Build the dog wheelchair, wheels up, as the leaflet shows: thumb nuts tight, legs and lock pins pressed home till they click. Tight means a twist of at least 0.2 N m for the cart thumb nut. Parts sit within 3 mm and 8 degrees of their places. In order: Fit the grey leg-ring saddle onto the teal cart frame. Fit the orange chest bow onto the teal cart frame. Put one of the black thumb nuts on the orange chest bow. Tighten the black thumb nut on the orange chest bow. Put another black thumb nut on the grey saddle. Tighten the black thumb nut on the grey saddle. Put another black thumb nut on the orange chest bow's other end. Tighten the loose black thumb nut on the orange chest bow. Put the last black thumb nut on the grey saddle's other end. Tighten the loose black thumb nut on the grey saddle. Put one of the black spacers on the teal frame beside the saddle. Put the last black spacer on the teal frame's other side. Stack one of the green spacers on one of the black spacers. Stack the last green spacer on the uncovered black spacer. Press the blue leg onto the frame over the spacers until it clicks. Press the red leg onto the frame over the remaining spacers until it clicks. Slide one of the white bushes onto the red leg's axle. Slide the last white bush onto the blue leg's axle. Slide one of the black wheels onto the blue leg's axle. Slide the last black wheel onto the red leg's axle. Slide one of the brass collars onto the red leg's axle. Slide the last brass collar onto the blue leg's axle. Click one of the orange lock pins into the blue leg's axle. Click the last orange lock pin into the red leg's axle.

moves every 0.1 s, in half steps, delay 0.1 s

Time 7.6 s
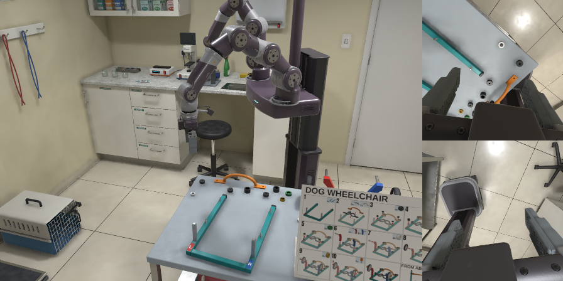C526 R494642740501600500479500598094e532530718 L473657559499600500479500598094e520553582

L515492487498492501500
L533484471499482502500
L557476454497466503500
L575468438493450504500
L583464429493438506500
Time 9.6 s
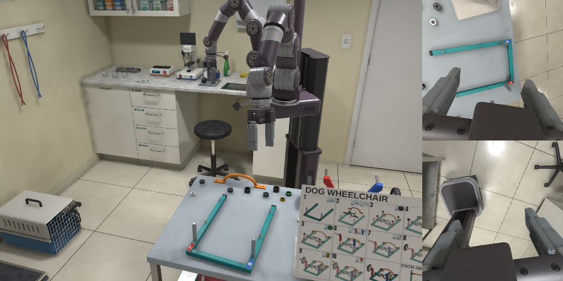C526 R494642740501600500479500598094e531530719 L539629500502594466443473422094e559534572

L570468441486426517500
L572470441484428517500
L575468438482428518500
L579466435480428518500
L583464429480430518500
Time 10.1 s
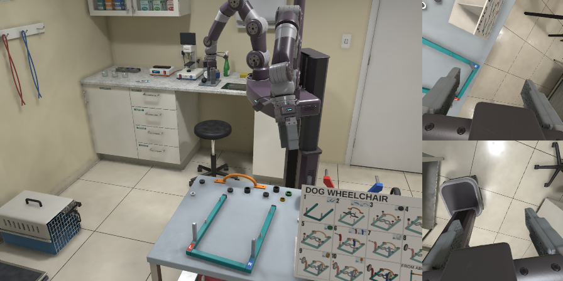C526 R494642740501600500479500598094e531530719 L558621484511590458510457410094e565535568

L587462428480432518500
L582464432482442516500
L575468438483452512500
L558474451488466508500
L539482470491480505500
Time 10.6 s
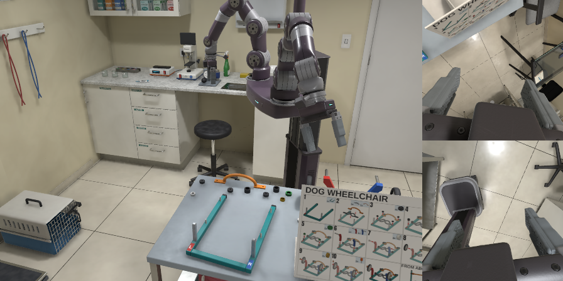C526 R494642740501600500479500598094e531530719 L581612465522586454562451439094e573542558

L522486483494490502500
L512492492496494501500
L506496498
L502496499
hold
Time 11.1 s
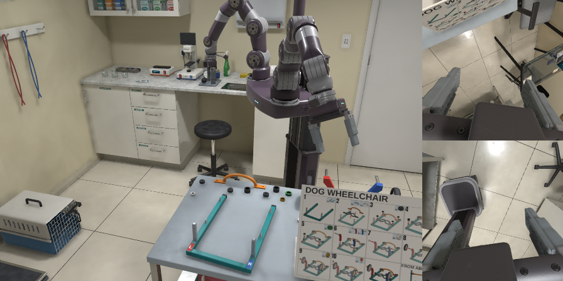C526 R494642740501600500479500598094e531530719 L585610462524585453567450444094e574543556

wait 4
L499496504
hold
L501496504
hold
hold
L509516516502498499461
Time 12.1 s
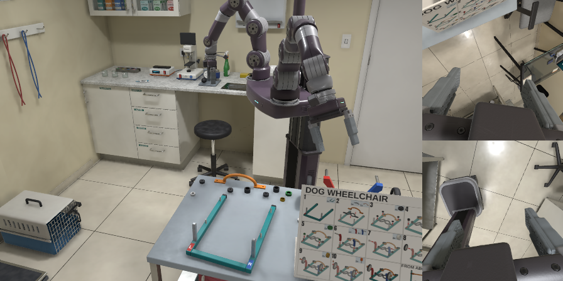C526 R494642740501600500479500598094e531530718 L585610462524585453566450444094e574543556

L520538532504496501500
L531558547507494502500
L541572559509492503500
L545582568512488505500
L546586570512486507500
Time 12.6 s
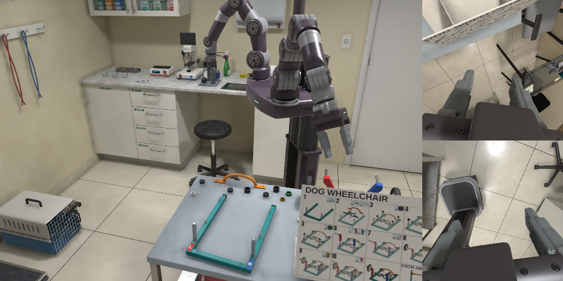C526 R494642740501600500479500598094e531530718 L592625473524588459570455445055e578542558

L544588570513486509500
L544588570515484508500
L544586568517484509500
L543586566516484510500
L546588561514484511500
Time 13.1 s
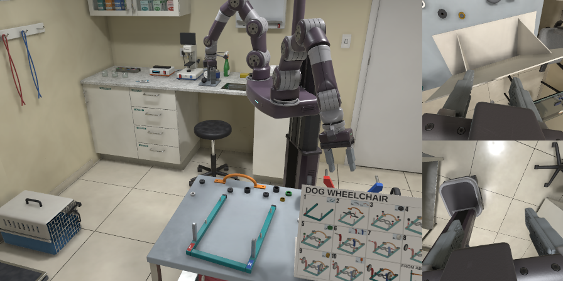C526 R494642740501600500479500598094e531530718 L605650492521594475581469451055e586548555

Re500502500 L550590556514484512500e547540467
L556590546514484512500
L559590537514484512500
L562590525512484513500
L565590516510484512500
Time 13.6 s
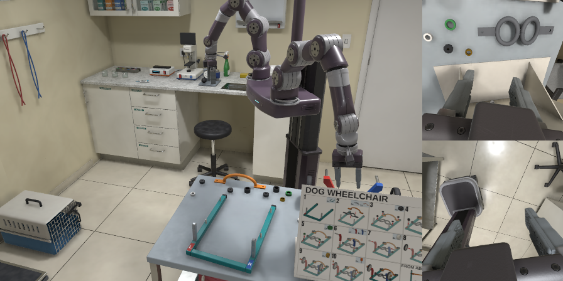C526 R495642740501600500479501598094e531530718 L618673504513599489590484460055e597560548

L568588505507486510500
L570584496505488511500
L566576491505490509500
L557564489504492505500
L539544492501496502500
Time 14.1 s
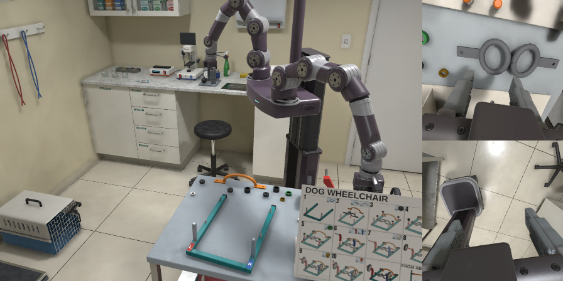C526 R495642740501600500479500598094e532530718 L638699505502600500596499472055e616591543

L525528494498498501500
L515514495
L508506498
L502500499500500500500
L500498500
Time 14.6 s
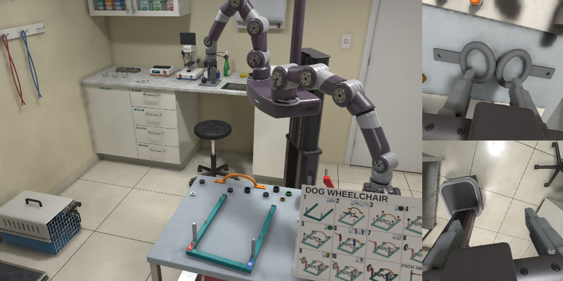C526 R495642740501600500479500598094e531530718 L644706504500600500596500474055e618598544

hold
hold
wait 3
L496498501
hold
hold
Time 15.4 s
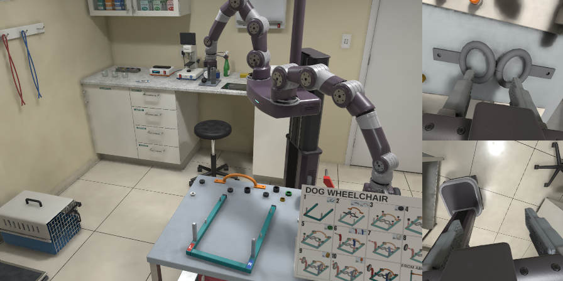C526 R495642740501600500479500598094e532530718 L644706503500600500596500474055e618598544

hold
L505516503499498498500
L509534503
L507540502
L502536501
L499532502
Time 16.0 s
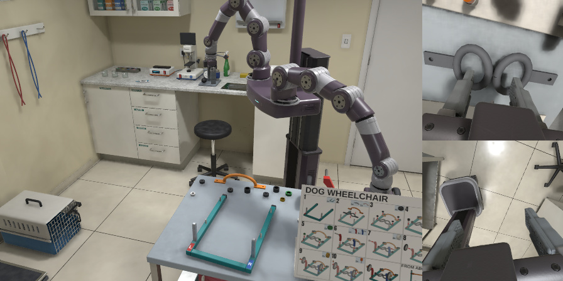C526 R495642740501600500479500598094e532530718 L645712503501600500597499474055e619605544

L498526501
L498520501
L499514502498500499500
L501508502
hold
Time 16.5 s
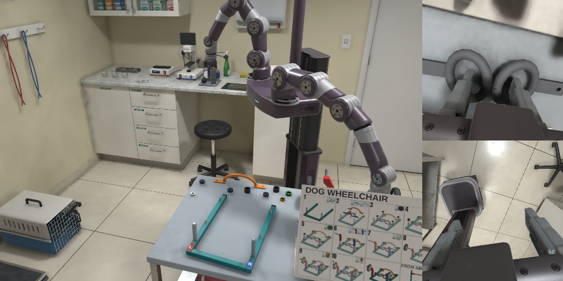C526 R495642740501600500479500598094e532530718 L645720504501600500597499474055e618613545

hold
L498498501500500500460
L498498501500500500460
L499498502500500500460
L499496502500500500466
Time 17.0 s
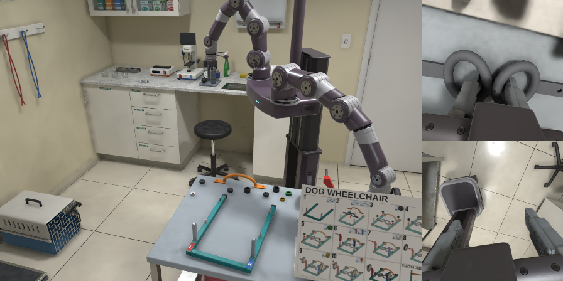C526 R495642740501600500479500598094e532530718 L645720503501600500597499474034e618613545

hold
hold
hold
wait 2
L499474502
L499448502500502500500
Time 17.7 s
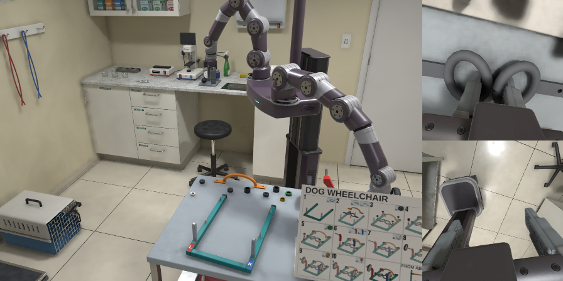C526 R495642740501600500479500598094e532530718 L645718503501600500597499474033e619610545

L498422501500512500500
L499404502501524502500
L499388502502534501500
L495380504505540503500
L485380505506546505500
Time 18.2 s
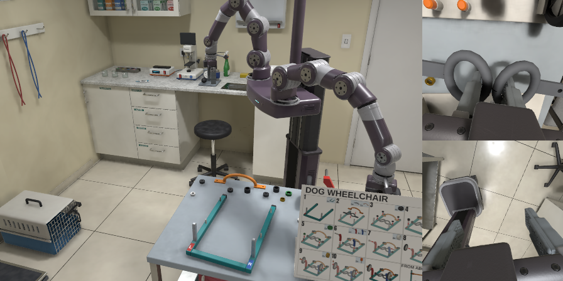C526 R495642740501600500479500598094e532530718 L645692504501600500588499452033e618585545

L470384505507552504500
L448396507510556505500
L424414510511556507500
L403440512511560509500
L389462514513564509500
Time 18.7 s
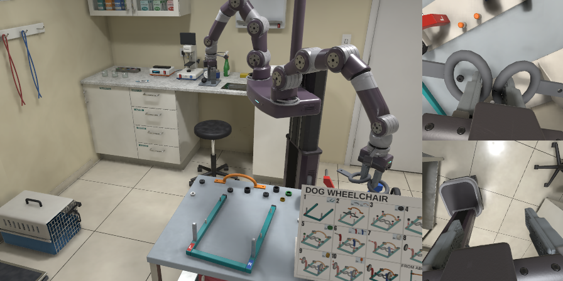C526 R495642740501600500479500598094e532530718 L632668505499600507556506417033e610567548

L382480517514568511500
L379492515512568511500
L379496515510570512500
L379496515508572512500
L379496515503572511500
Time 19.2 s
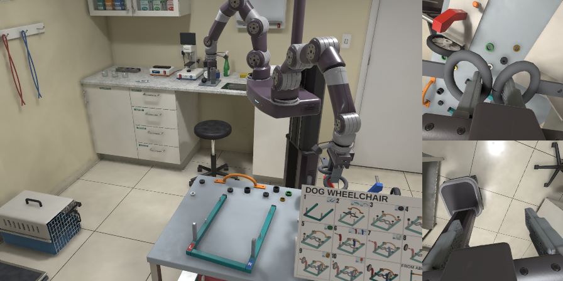C526 R495642740501600500479500598094e532530718 L599665508499598519493518402033e592559546

L379498515502572512500
L381498513500572513500
L380498511495572512500
L382498510491570511500
L381498508491570511500
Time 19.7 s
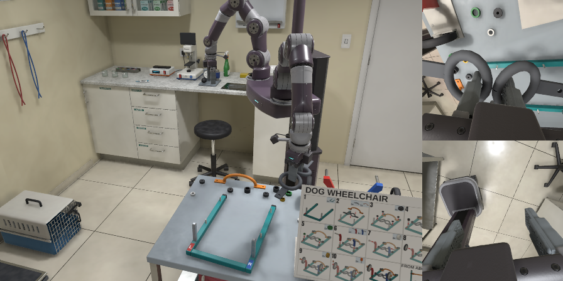C526 R494642740501600500479500598094e532530718 L567665511503599516431514429033e572556547

L381498507491568511500
L380498503489566512500
L386500488490562509500
L396504473490556507500
L414522471492548507500
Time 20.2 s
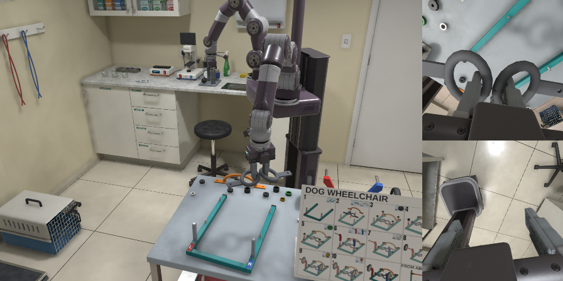C526 R494642740501600500479500598094e532530718 L535665510503600506402504481033e553557551

L434544474495542506500
L449572478495542506500
L457594482495542506500
L462598484495540504500
L467588487497534503500
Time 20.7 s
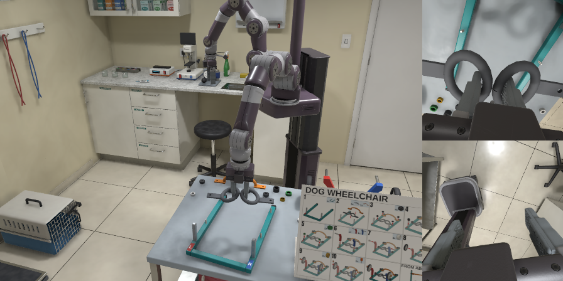C526 R494642740501600500479500598094e532530718 L518683503501600502402500522033e542574546

L477562492497522503500
L486538496497512503500
L493522498498508501500
L496512501
hold
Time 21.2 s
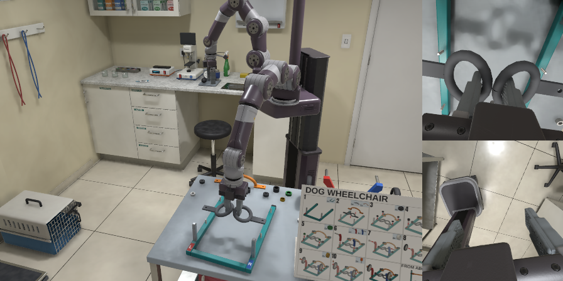C526 R494642740501600500479500598094e532530718 L513697501500600500407500538033e538590543

hold
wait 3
L504498501
hold
hold
L502496501
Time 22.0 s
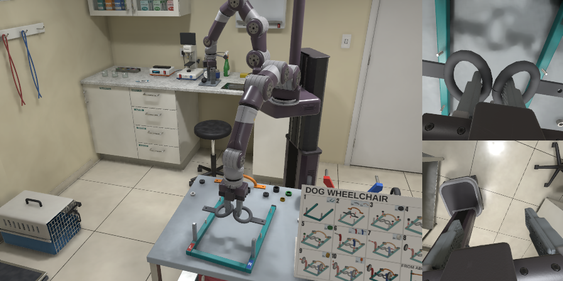C526 R494642740501600500479500598094e532530718 L514697501500600500407500538033e538590543

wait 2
L501514504501500502500
L499532504
L499542502
L498540501498500501500
L499528502
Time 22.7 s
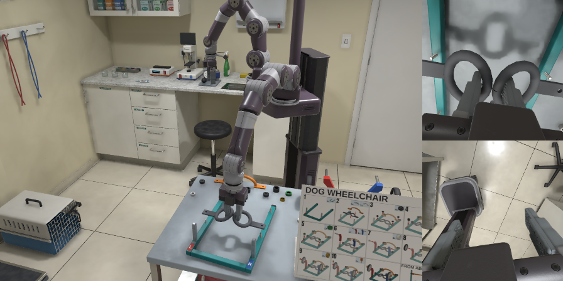C526 R494642740501600500479500598094e532530718 L513705501500600501407499537033e537598543

L501514502
L502508501
L502508501
L502508501
L501508502
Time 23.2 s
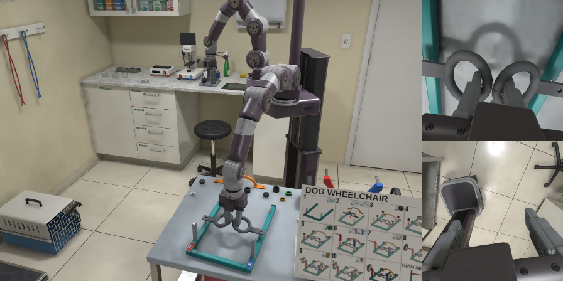C526 R494642740501600500479500598094e532530718 L513709501499600500407499537033e537601543

L501510502
L502514501
L503516503
L501514502
L501508502
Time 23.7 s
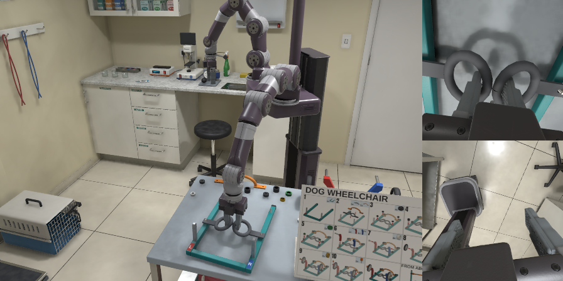C526 R494642740501600500479500598094e532530718 L513714501499600500407499537033e537606543

hold
hold
L502498501501500502514
hold
hold
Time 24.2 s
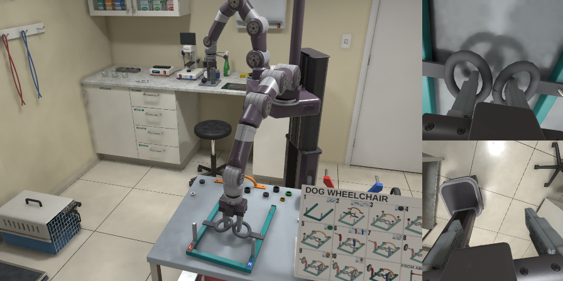C526 R494642740501600500479500598094e532530718 L513715501499600500407499537047e538607543

hold
L501492502
L501474502
L501454504500502500493
L500444508498506499500
L495444518498512499500
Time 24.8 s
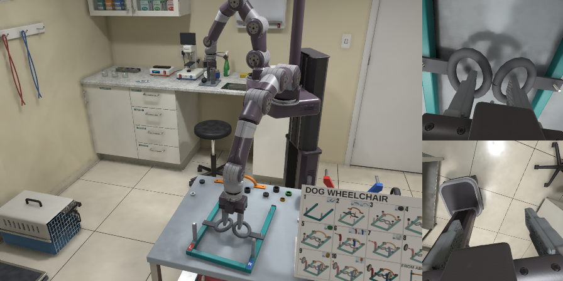C526 R494642740501600500479500598094e532530718 L513709502499600500408499539040e537598543

L487460539498518499500
Re500502500 L476480559497526497500e468454524
L467492583494538495500
L458496598493548496500
L458496603490556495500
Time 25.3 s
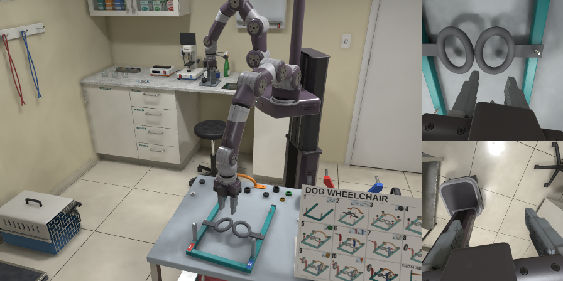C526 R494642740501600500479500598094e532530718 L506702517501600495421504561040e528585552

L458494604488562495500
L456494605488564495500
L456496603488566495500
L455496601489568497500
L455496601487568498500
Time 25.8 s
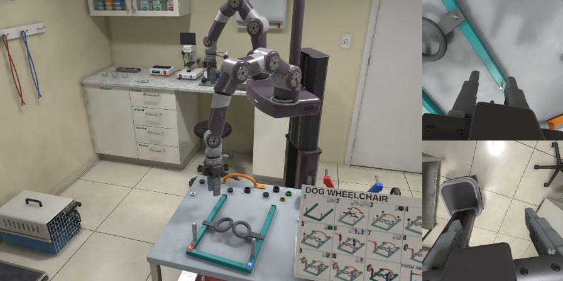C526 R494642740501600500479500598094e532530718 L493701545499598482471516594040e516580573

L456498603486566496500
L454498604487562498500
L453496602487558500500
L453496600489554499500
L459496592491544498500
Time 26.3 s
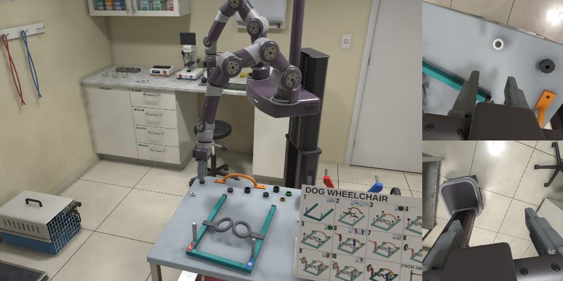C526 R494642740501600500479500598094e532530718 L481700572489596474524528593040e514581594

L465498579494532500500
L473498556496522499500
L483498534498512501500
L491498519500506500500
L497498509
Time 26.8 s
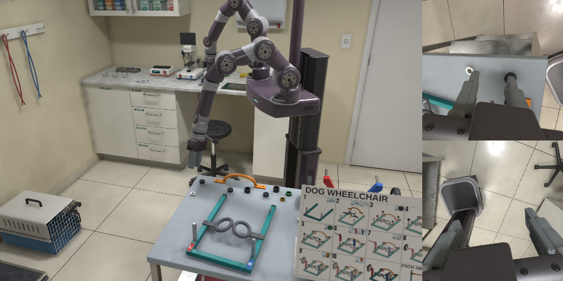C526 R494642741501600500479500598094e532530718 L472700591482594471550534580040e512583609

hold
L502498499
hold
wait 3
L503500497
hold
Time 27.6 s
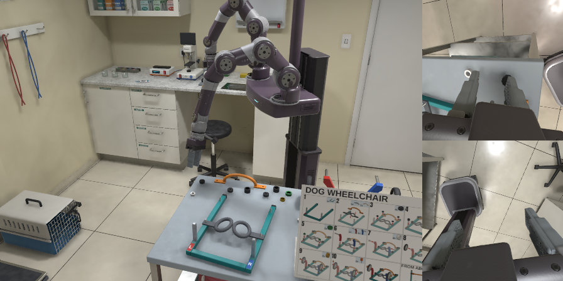C526 R494642740501600500479501598094e532530718 L471700592482594472551533580040e511582609

L501500498
hold
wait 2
B496499504
B486495517
B472490535
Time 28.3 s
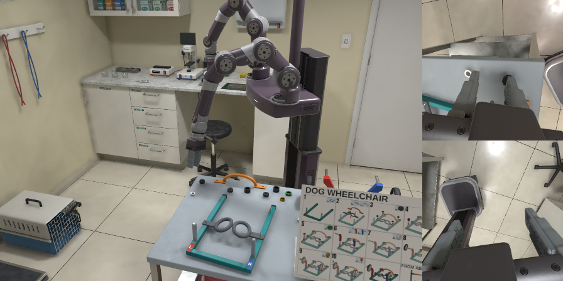C526 R494642740501600500479500598094e532530718 L471700592482594472550533580040e512583609

L511494503 B460485549
B452482558
B450481561
B453482558
B462485547
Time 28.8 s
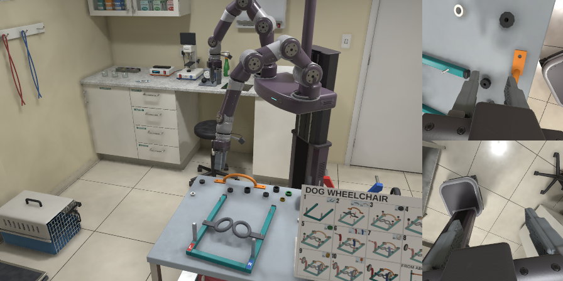C526 R502641736501600500459500591094e543530722 L511699586488594469532534588040e548583612

B473490533
L494504495500500500500 B488496515
L496504493
hold
hold
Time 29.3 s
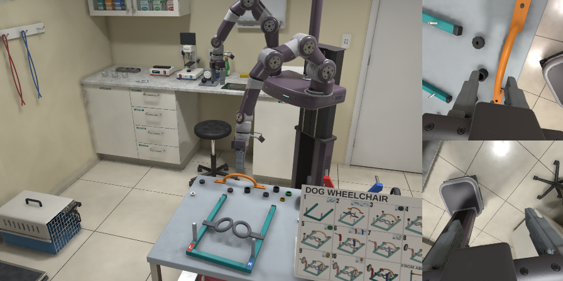C526 R504642735501600500452501588094e546531724 L525700586491594467525534591040e558583614

hold
hold
hold
hold
hold
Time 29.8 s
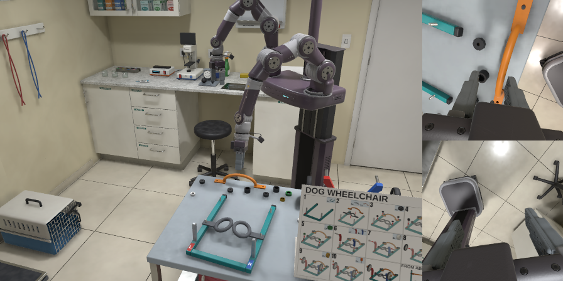C526 R504642735501600500452501588094e546530724 L524700586491594468525534591040e558583614

hold
L504502501
L507502502
L504500501498500501500
hold
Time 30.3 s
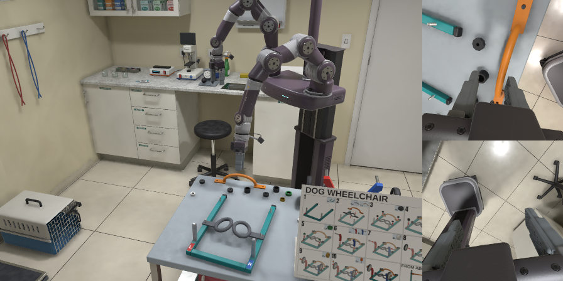C526 R503642734501600500452500588094e546530724 L524701585491594467525534591040e558583614

hold
L504516501
L505532503
L502532501
L502526499
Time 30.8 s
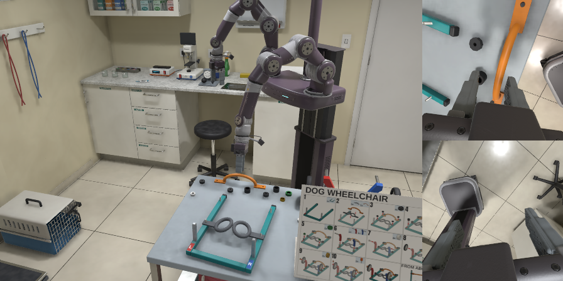C526 R503642734501600500452500588094e546530724 L525705586491594467525534590040e558589614

L504524499
L504524501
L502518501
L502512499
L502506499
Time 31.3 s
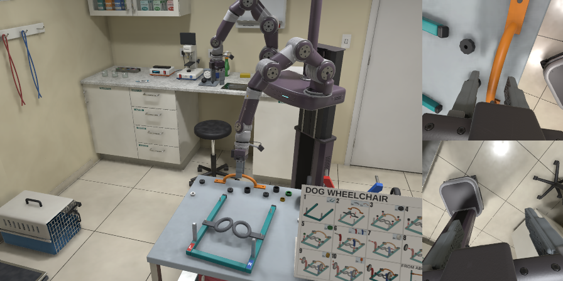C526 R503642734501600500452500588094e546530724 L525711586491594467525534590040e557594614

hold
hold
L500498500500500500460
L502498499
hold
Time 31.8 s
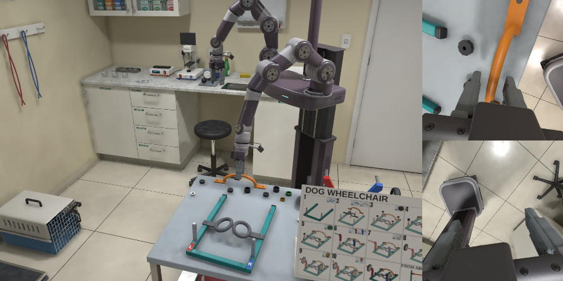C526 R503642734501600500452500588094e546530724 L525712586491594467525534590020e557595614

hold
L502498499
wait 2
L502476501
L502452499
L503446489502500499500
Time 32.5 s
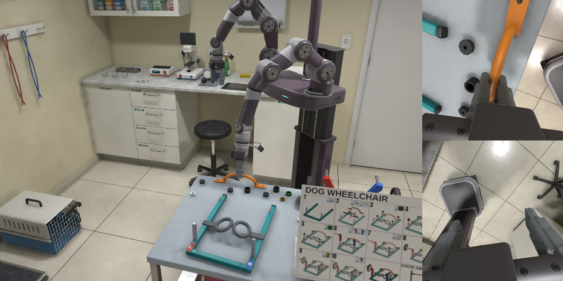C526 R503642734501600500452500588094e546530724 L525710586491594467525534590013e557593614

L501450475
L497464449502502499500
L495478422502504499500
L495484399502504499500
L493484387500506500500
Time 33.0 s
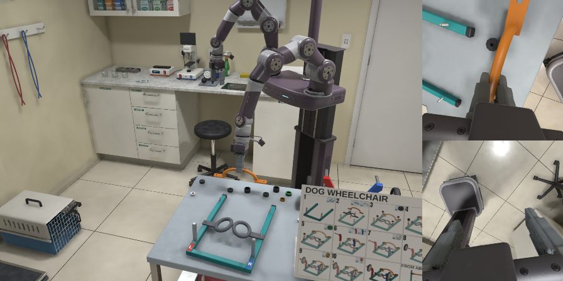C526 R503642734501600500452501588094e546530724 L524699572491595469527532591013e558582602

L492484383500508500500
L490482384498506501500
L490482382498506501500
L490482382497506503500
L491484392497506503500
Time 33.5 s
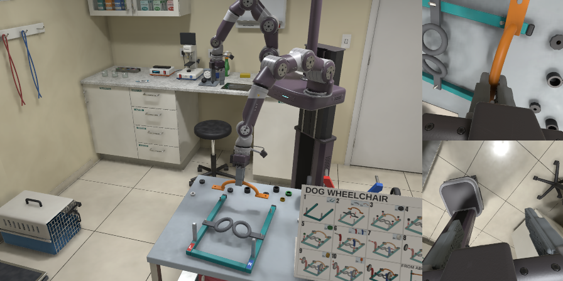C526 R503642734501600500452500588094e546530724 L521696543490595470533532589013e560584586

L492486404
L494490431496502501500
L497492455496502501500
L499492475
L498494488
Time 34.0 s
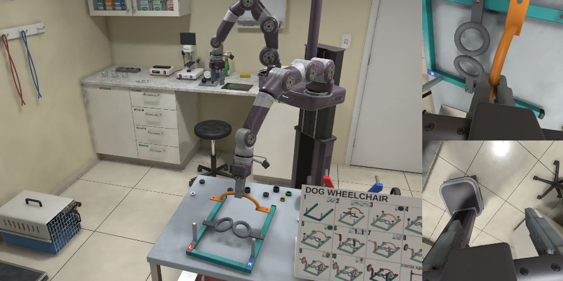C526 R503642734501600500452500588094e546530724 L520693520488594469535533587013e564594577

hold
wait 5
L501496502
hold
hold
hold
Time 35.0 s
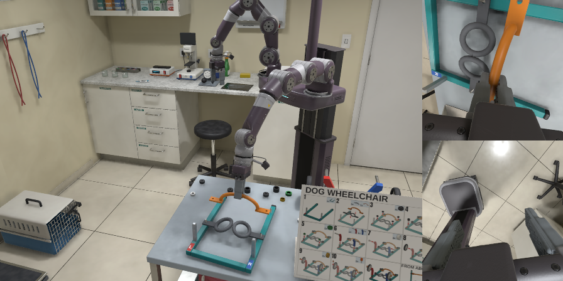C526 R503642734501600500452500588094e546530724 L519692519487594468535534587013e564595576

L510504518
L520508538
L528512558501502502500
L534518571501502502500
L532524564
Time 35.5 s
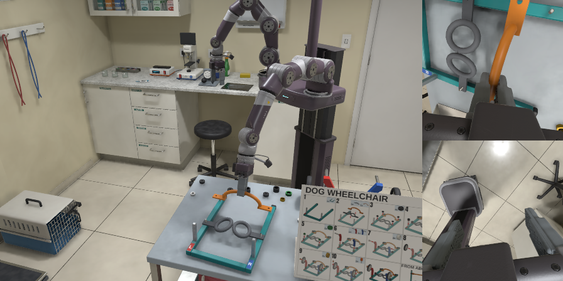C526 R503642734501600500452500588094e546530724 L523695528486594468536535587013e564589578

L523526547
L512522526501500502500
L505516509
L505512503
L502508501
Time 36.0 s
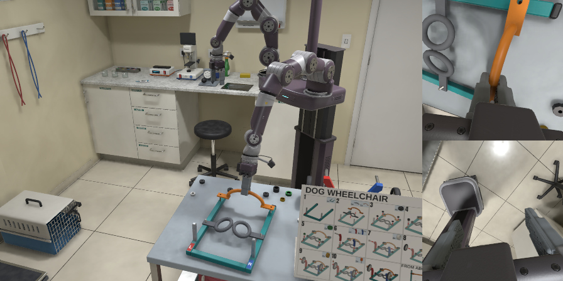C526 R503642734501600500452500588094e546530724 L527701536485594469535535587013e564589581

L502508501
L502510501500500500500
L502514499
L502516501
L502516501
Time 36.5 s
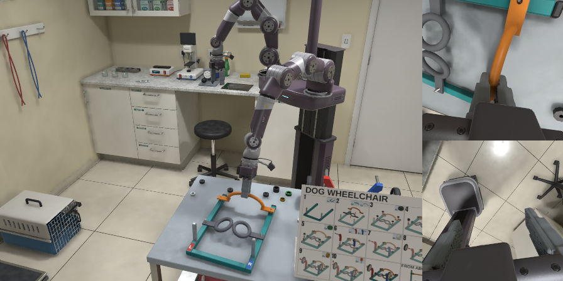C526 R503642734501600500452500588094e546530724 L527705536485594469535535587013e563592581

L502514501
hold
L502502501
hold
hold
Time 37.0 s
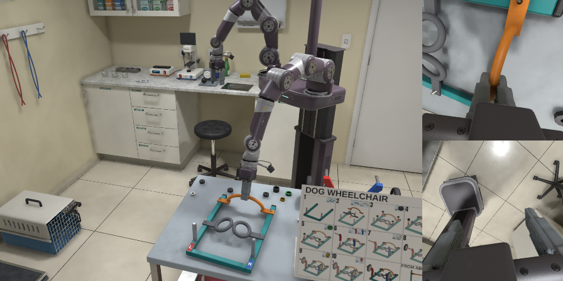C526 R503642734501600500452500588094e546530724 L527707536486594468536535587013e563595581

L502502501501500502514
hold
hold
hold
L502484501
